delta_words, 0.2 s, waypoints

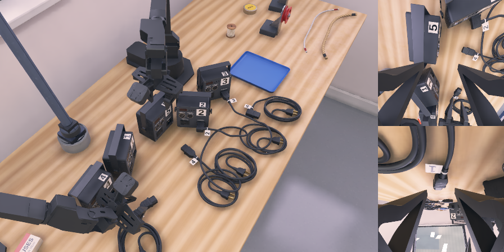R -142 879 427, 46 70 55, -76 -1 65, 44. L -92 744 692, -3 100 1, 86 3 -51, 55. Camera 928, 0 78 63, 100 0 0

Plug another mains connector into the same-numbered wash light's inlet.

R right 0 tipaway 0 open 1 L left 37 up 1 near 32 tipaway 2 ccw 8 tipleft 1
